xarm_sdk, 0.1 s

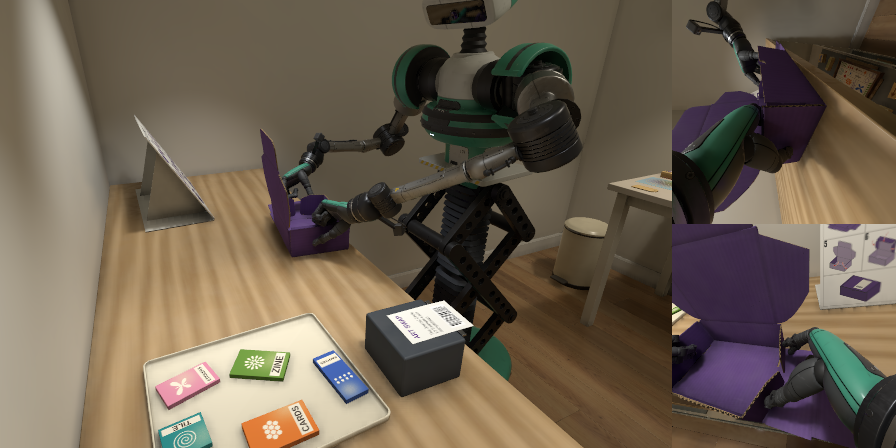R 460 -197 50, 11 70 -70, 99 -16 -1, 83, tips 14 -2 126, 23 100 126, 6 92 125, -10 40 66, -21 39 59. L 503 48 39, 69 -21 -70, 19 98 -11, 3, tips 15 -38 122, 24 -56 123, 9 -56 123, -10 -43 56, -22 -42 51. Base. Camera 857 893 475, -40 -83 -39, -90 43 1
right.set_servo_cartesian([459.7, -197.1, 49.9, -179.4, -45.2, 80.4])
right.set_gripper_position(734)
right.move_thumb(13.9, -1.8, 125.7)
right.move_index(22.9, 100.3, 126.1)
right.move_middle(6.1, 91.8, 125.4)
right.move_ring(-10.0, 40.4, 65.6)
right.move_little(-21.5, 39.4, 59.0)
left.set_servo_cartesian([503.4, 47.5, 38.7, -171.2, 45.3, 175.4])
left.set_gripper_position(27)
left.move_thumb(14.9, -37.9, 122.5)
left.move_index(24.0, -55.7, 123.4)
left.move_middle(8.8, -56.1, 123.4)
left.move_ring(-10.2, -43.5, 56.4)
left.move_little(-22.1, -41.6, 51.3)
base.move(0.0, 0.0, 0.0)

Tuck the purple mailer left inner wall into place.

right.set_servo_cartesian([462.1, -176.1, 49.6, -179.4, -45.2, 80.4])
right.set_gripper_position(686)
right.move_thumb(14.9, 2.2, 126.7)
right.move_index(23.7, 97.0, 126.2)
right.move_middle(6.1, 90.8, 125.4)
right.move_ring(-10.0, 40.4, 63.3)
right.move_little(-21.5, 39.4, 57.0)
left.set_servo_cartesian([503.6, 48.3, 32.3, -171.4, 45.0, 175.3])
left.set_gripper_position(0)
left.move_thumb(20.8, -73.5, 102.5)
left.move_index(21.0, -42.9, 117.8)
left.move_middle(4.8, -40.2, 114.3)
left.move_ring(-10.3, -43.2, 56.2)
left.move_little(-21.3, -40.9, 52.0)
